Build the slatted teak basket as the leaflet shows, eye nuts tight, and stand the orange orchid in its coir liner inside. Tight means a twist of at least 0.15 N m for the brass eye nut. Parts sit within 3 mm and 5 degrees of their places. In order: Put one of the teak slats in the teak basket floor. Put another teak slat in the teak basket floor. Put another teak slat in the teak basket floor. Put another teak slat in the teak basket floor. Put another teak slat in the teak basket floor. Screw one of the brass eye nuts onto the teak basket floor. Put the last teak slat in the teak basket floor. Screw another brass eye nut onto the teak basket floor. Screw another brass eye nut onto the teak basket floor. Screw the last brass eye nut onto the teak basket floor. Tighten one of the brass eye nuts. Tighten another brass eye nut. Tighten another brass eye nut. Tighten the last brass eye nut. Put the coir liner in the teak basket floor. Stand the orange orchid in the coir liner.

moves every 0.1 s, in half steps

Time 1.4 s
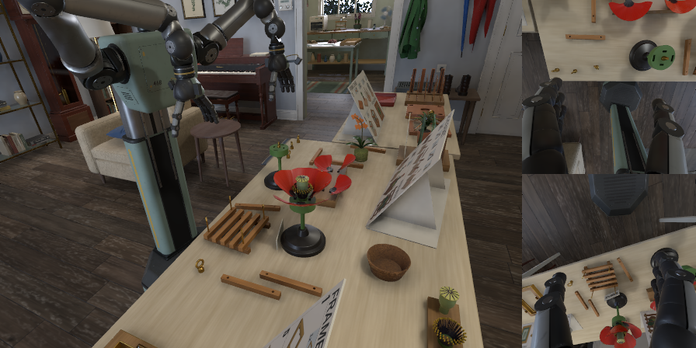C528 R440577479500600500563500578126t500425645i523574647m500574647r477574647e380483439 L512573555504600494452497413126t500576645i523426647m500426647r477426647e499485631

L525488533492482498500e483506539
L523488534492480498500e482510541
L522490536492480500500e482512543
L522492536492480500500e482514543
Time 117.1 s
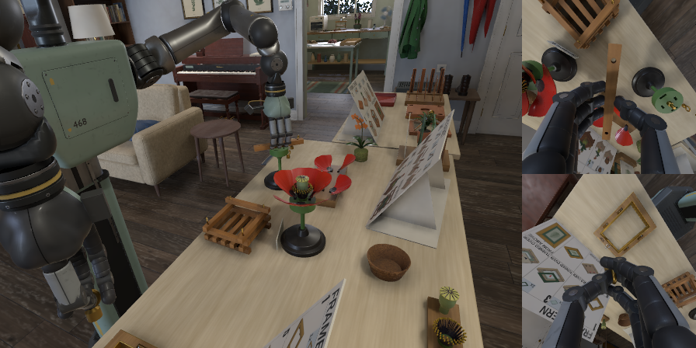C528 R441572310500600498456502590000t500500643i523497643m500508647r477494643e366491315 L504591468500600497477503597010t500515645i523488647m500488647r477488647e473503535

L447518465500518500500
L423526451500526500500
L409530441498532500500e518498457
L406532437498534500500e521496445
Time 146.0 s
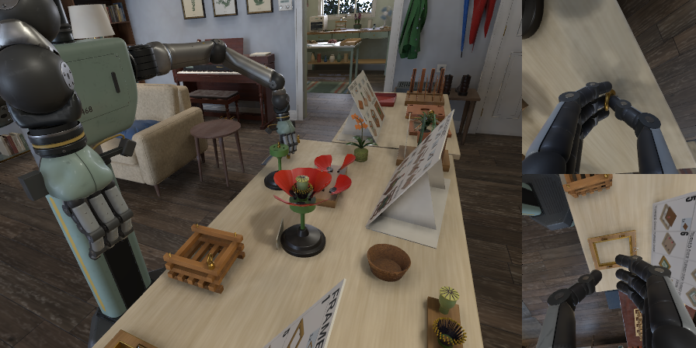C528 R431573339500600498586500449020t500480645i523518647m500518646r477518647e357491344 L519644564510598481456521587000t500506643i523496645m500494646r477496645e448535590

L496496499t500496499
L496484499t500496499m500503499
L495468497i500501500r500501500
L485456478
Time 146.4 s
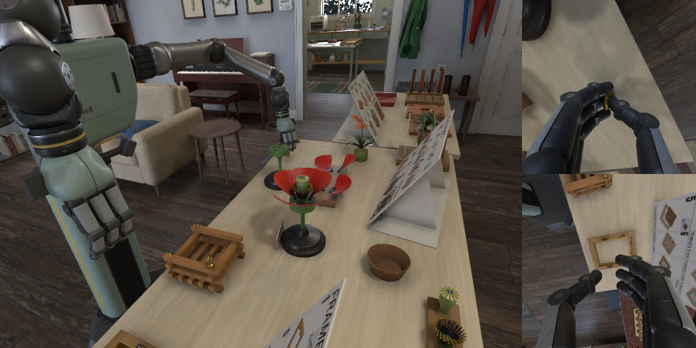C528 R431573339499600498586500449020t500480645i523518647m500518646r477518647e357491344 L519641564510598481456521587000t500505644i523497645m500493647r477497645e446535592

L469452456500498500500
L451468431t500496498m500505498
L434490414500496500500r500501499
L421502407t500495498i500501499
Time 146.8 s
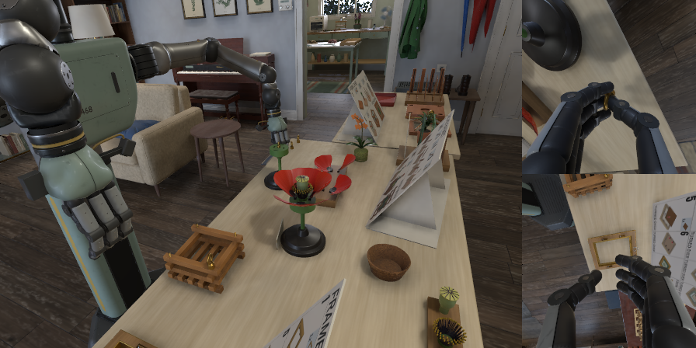C528 R431573339499600498586500449020t500480645i523518647m500518646r477518647e357491344 L507635548510598482454521586000t500504643i523498645m500493647r477498645e441534596

L414504410498496501500
L411500417498496501500t500494497i500502499m500506498r500501500
L406496420
L411488417500498500500t500494497r500502500e512496493
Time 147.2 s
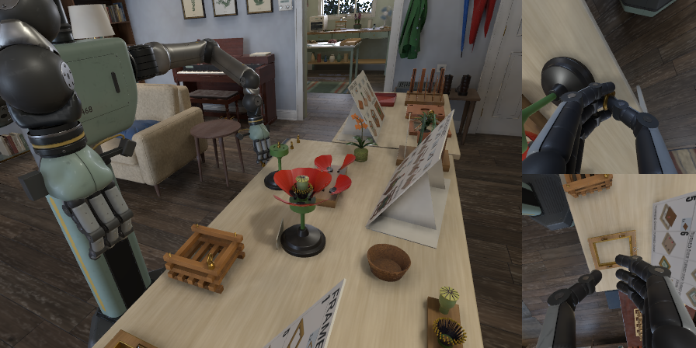C528 R431573339499600498586500449020t500480645i523518647m500518646r477518647e357491344 L488635530511598482452521585000t500503643i523499644m500493647r477499645e439535597

L420482413t500493496m500507497e529492480
L432478404i500501500e550488464
L443476400m500508497r500501499e564486447
L451472394t500493497i500502500r500501499e576482430
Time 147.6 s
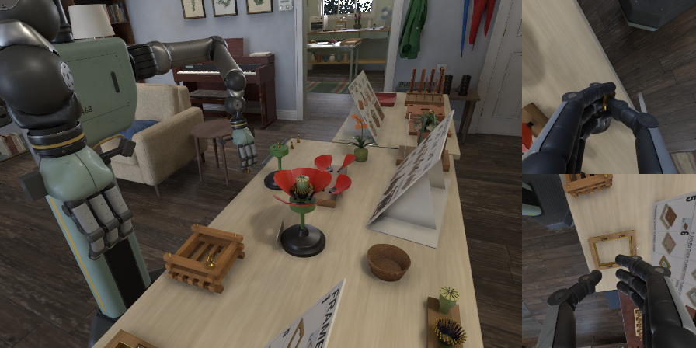C528 R431573339499600498586500449020t500480645i523518647m500518646r477518647e357491344 L474630509511598482452521585000t500502642i523500644m500494647r477501644e448533590

L454470392e582480413
L456470393t500493497e579476402
L456470391t500493496i500501499m500509497r500501500
L460470392t500492496i500501499
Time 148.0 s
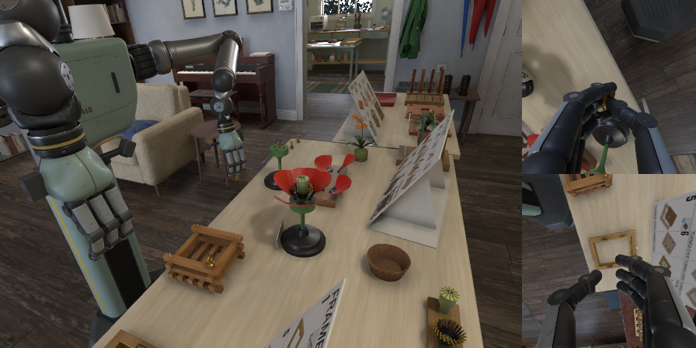C528 R431573339499600498586500449020t500480645i523518647m500518646r477518647e357491344 L466625489511598482452521585000t500501642i523501644m500493647r477501644e464528570

L458468389
L458470389i500501500m500510496r500501500e546472365
L457470393t500492496
L458468391i500501500r500501500
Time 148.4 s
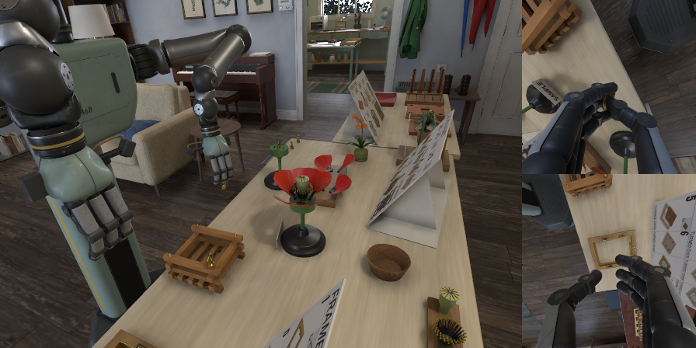C528 R431573339499600498586500449020t500480645i523518647m500518646r477518647e357491344 L456618462510598482452521585000t500501643i523503644m500493647r477502644e475522541

L457470393t500491495
L458472391e498480370
L459476394e488478378
L459482394
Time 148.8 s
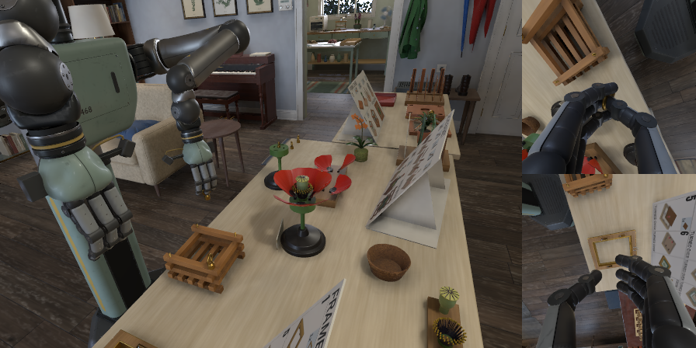C528 R431573339500600499586500449020t500480645i523518647m500518646r477518647e357490344 L448612438510598483452520585000t500501642i523503644m500493647r477503644e475518513

L461492404
L469512425
L480534452
L491536479
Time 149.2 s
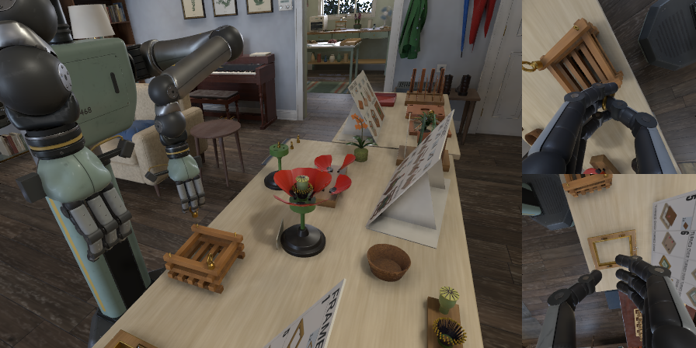C528 R431573338500600499586500449020t500480645i523518647m500518646r477518647e357491344 L442617423510598483452520585000t500501642i523503643m500493647r477503644e470521495

L497524497
L499512504
hold
hold
